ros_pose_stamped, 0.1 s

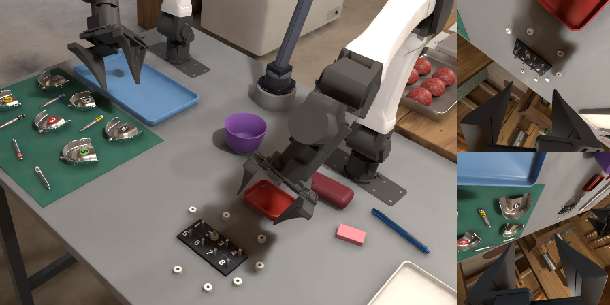R 353 -142 116, 43 65 -63, -55 74 39, 75. L 381 286 106, 58 -18 -79, -27 88 -40, 75. Camera 881 644 715, -58 -51 -64, -71 70 9
right_pose: {position: {x: 0.3534, y: -0.1425, z: 0.1159}, orientation: {x: -0.208, y: 0.878, z: 0.297, w: 0.314}}
right_gripper: {position: 0.0750}
left_pose: {position: {x: 0.3811, y: 0.2863, z: 0.1064}, orientation: {x: -0.193, y: 0.927, z: -0.155, w: 0.283}}
left_gripper: {position: 0.0750}

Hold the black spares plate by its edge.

right_pose: {position: {x: 0.3773, y: -0.0888, z: 0.1193}, orientation: {x: -0.324, y: 0.847, z: 0.294, w: 0.301}}
left_pose: {position: {x: 0.3908, y: 0.2834, z: 0.1041}, orientation: {x: -0.282, y: 0.916, z: -0.182, w: 0.218}}
